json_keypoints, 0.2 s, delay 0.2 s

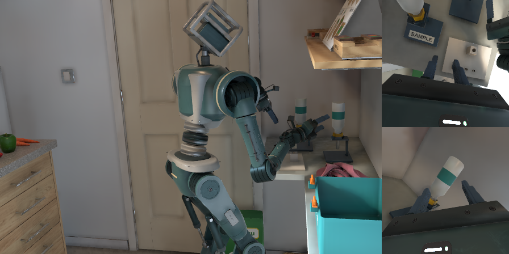R 544 -146 187, 97 -4 26, -22 -64 73, 75. L 428 64 177, 40 -28 -87, -57 -82 0, 36. Base. Camera -775 -1599 675, 40 89 -24, 90 -42 -6
{"right": {"points": [427.7, -141.9, 155.9, 554.0, -115.5, 152.2, 533.0, -176.9, 222.0]}, "left": {"points": [380.0, 98.1, 281.6, 412.4, 41.3, 177.2, 444.4, 87.2, 177.1]}, "base": [0.0, 0.0, 0.000]}

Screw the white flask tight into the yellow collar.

{"right": {"points": [423.4, -140.8, 179.7, 549.4, -133.6, 149.9, 534.7, -152.7, 245.2]}, "left": {"points": [379.9, 98.2, 281.6, 412.4, 41.3, 177.2, 444.4, 87.2, 177.1]}, "base": [-0.1, 0.0, 0.000]}
